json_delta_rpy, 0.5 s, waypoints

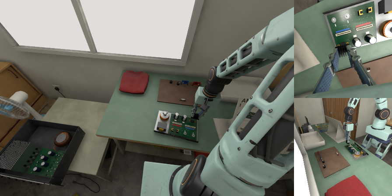R 389 -92 99, 0 1 -100, 15 99 1, 25. Base. Camera -4 143 696, 62 7 -78, 11 -99 0

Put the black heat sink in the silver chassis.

{"arm": {"position": {"x": 0.2, "y": 0.9, "z": -7.8}, "rotation": {"roll": -0.1, "pitch": 0.1, "yaw": 0.2}, "grip": 0.09}, "base": {"forward": 0.0, "left": -0.2, "turn_left": 0.0}}
